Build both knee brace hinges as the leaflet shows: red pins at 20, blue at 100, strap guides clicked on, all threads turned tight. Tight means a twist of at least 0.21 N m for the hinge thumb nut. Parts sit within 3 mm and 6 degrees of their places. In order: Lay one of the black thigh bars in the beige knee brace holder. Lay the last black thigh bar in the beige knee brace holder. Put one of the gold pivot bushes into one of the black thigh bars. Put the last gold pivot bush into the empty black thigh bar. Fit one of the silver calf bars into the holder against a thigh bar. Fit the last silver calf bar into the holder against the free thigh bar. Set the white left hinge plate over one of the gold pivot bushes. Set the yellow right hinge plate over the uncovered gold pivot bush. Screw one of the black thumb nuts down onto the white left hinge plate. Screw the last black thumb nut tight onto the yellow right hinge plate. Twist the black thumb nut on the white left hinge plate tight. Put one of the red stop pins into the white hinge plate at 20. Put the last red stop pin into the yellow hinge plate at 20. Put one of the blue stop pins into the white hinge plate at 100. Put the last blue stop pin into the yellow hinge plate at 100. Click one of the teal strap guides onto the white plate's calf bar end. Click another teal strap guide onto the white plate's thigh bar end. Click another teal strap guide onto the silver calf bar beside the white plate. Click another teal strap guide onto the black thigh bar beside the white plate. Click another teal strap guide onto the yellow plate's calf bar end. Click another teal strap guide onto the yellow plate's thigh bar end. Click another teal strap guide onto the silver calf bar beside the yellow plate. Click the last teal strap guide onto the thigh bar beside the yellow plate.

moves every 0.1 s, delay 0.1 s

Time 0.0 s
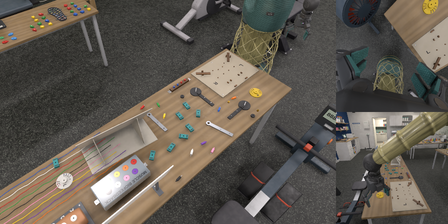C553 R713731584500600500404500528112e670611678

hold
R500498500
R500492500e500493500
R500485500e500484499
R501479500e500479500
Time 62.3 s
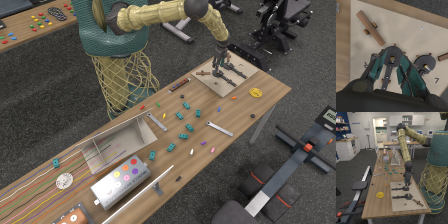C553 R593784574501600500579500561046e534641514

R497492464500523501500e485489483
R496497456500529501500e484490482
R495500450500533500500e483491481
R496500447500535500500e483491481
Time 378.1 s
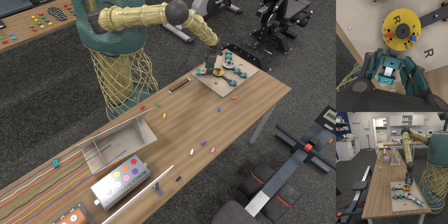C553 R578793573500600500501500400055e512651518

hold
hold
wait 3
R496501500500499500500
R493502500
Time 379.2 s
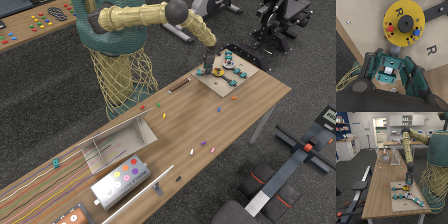C553 R575795573500600500502500400055e512650518

R500508500
R500509501e502508498
R499510501
R499512500
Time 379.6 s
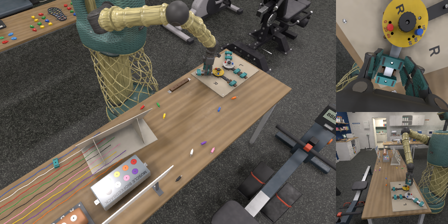C553 R575797573500600500502500400055e512653518

R499515500
R499516500
R499510500
R499503500
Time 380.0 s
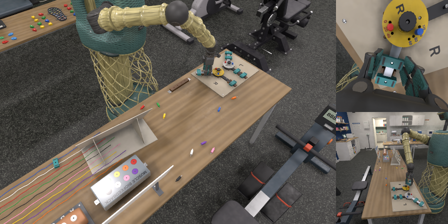C553 R575797573501600500502500400055e513653518

R499500500
R499499500
R500498501
hold
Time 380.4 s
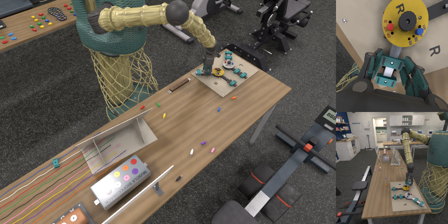C553 R575797573500600500502500400055e512652518

hold
hold
hold
R499501500
R499503500
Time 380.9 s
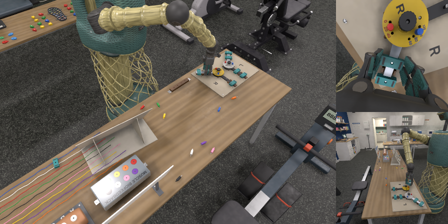C553 R575797573500600500502500400055e512652519

hold
R500502500500500501513
hold
hold
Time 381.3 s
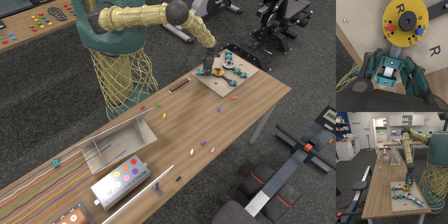C553 R575798573501600500502500400064e512652519

hold
hold
hold
hold
R500496500500500500506
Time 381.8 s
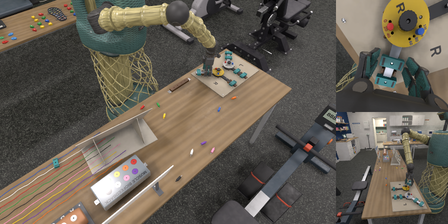C553 R575798573500600500502500400068e513653519

R500490500
R500481500e494488496
R500473500e491483495
R500470500499500500500e490482495
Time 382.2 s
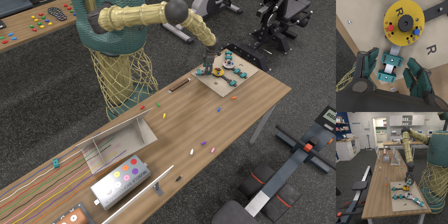C553 R575792573500600501502501400074e511650518

R499472500
R500479501
R500487500
R500494500
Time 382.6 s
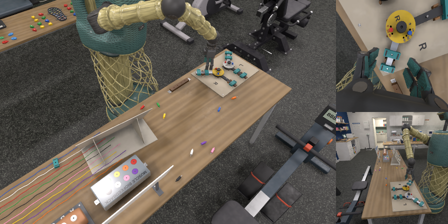C553 R575781573500600500502500400074e507642516

hold
hold
B500500499
B500500493
B500500481
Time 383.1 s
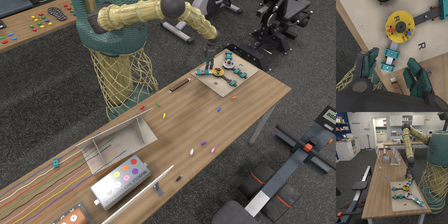C553 R575780573500600500502500400074e507641516

B500500467
R499499498 B500500454
B500500444
R499500499 B500500437
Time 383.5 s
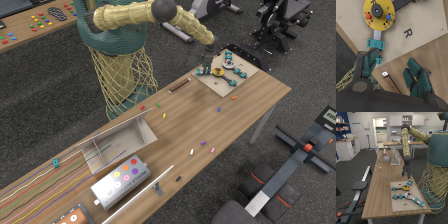C553 R568780555500600499490499400074e496641508

B500500430
B500500427
B500500426
R500499500 B500500429
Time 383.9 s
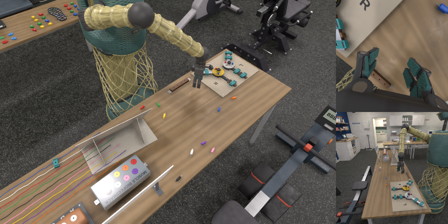C553 R549780523500600500469500405074e470641494

B500500434
B500500442
B500500452
R501500501 B500500463
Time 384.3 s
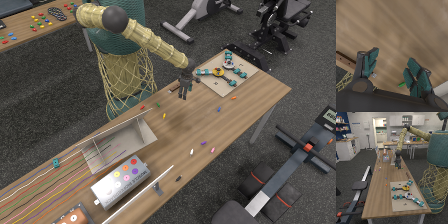C553 R527780499500600500452500412074e442641485

B500500476
R501500501 B500500489
R502500502
hold
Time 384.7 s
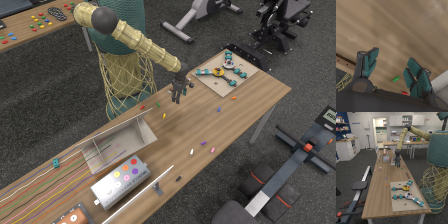C553 R519780493500600500447500416074e431641483

hold
hold
R495498500500499500500
R488495500500498500500
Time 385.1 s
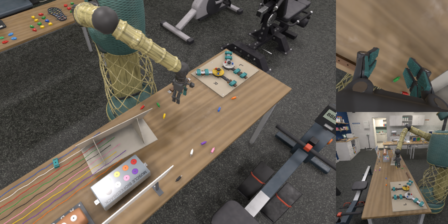C553 R519780493500600500447500415074e431641484

R476491499500497500500
R464487499500495500500e470482493
R453482498500494500500e458478491
R445480498501492500500
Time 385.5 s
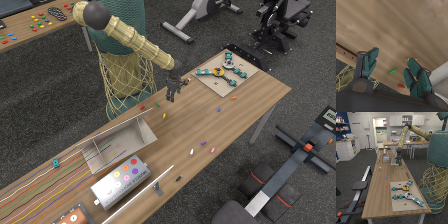C553 R507776493500600499452500412074e423636482

R441479496501491500500
R440480493500492500500e444478495
R440483489500492501500e441484494
R440487484500491501500e438489494
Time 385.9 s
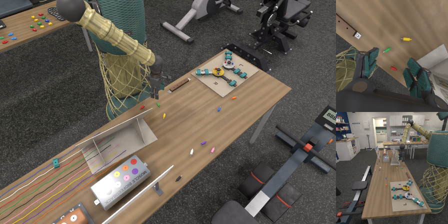C553 R481767491501600500463500407074e400625480

R441490479500491501500e437494494
R442493475500492501500e436499495
R443496471500492501500e437504497
R445499469500491501500e438507499
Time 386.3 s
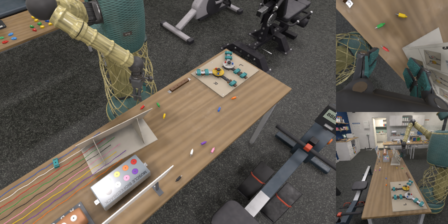C553 R455763482501600500476500403074e372621478

R446500468500492501500e439509501
R446500467500492501500e440511503
R446500466500492501500e441512506
R445500466500492501500e442513510
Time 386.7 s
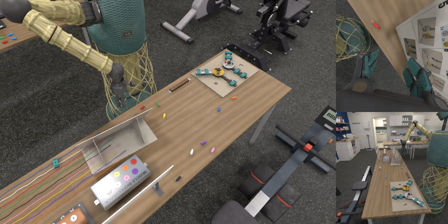C553 R431763469501600500489500401074e344625479

R446500466500491501500e444515512
R446500467499491501500e447516514
R446500466499492501500e449517516
R446500466499492501500e452518517
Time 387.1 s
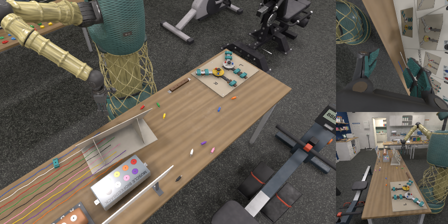C553 R407763455501600500502500400074e318632485

R446500466500492501500e455519517
R446500466500492501500e459520517
R447503463499492501500e465521515
R450505460499491501500e472521512
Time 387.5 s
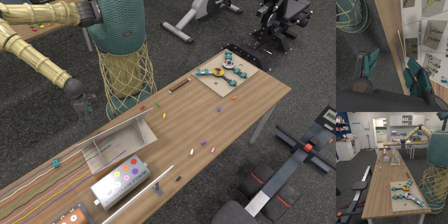C553 R383763440501600500514500401074e297641493

R453508458500491501500e481520506
R455511455500492501500e488519501
R459515452499492501500e497517495
R463518450499492501500e505516489
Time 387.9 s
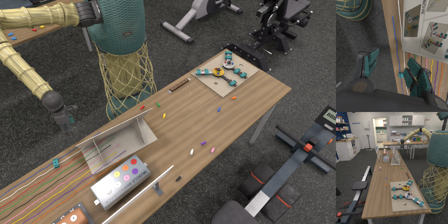C553 R363767422501600501527501404074e287651496

R467520449499492501500e511516484
R470521449499492501500e515517481
R473522453499492501500e516518481
R478523460498494501500
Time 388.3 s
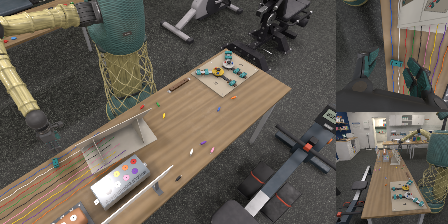C553 R348777401501600501539501408074e291658490

R487527473498496500500
R494530486
R498526494499499501500
R500517498
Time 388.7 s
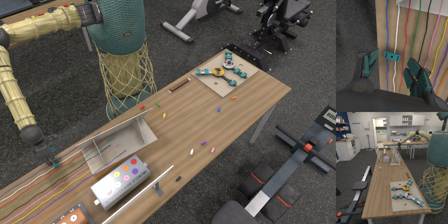C553 R342789392501600501544501410074e297666483

R501507499499500500500
R500502501
hold
hold
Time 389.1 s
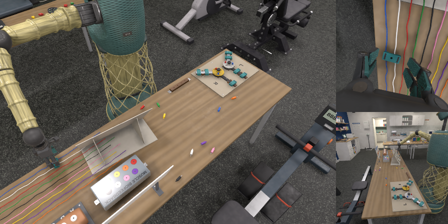C553 R342792391500600500544500410074e299667481

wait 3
R501498501
hold
R499499501
R500499501
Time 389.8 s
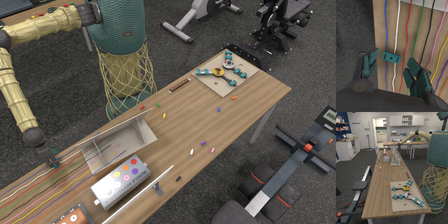C553 R343792391500600500544500410074e299667481

hold
R501500500
R499505500
R498511500500500500493e500508498
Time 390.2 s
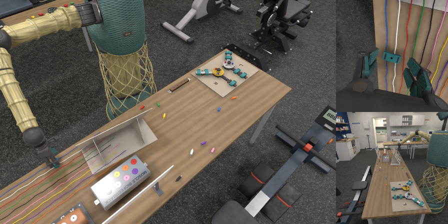C553 R342792391500600500544500410074e299667481

R498517500e502511496
R498520500e504510495
R500518500e504510495
R500513500
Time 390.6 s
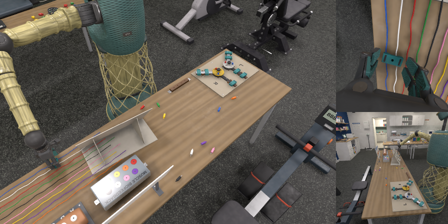C553 R341799391500600500544500410067e300671480

R500506501
R501501501
hold
R501499501500500500460
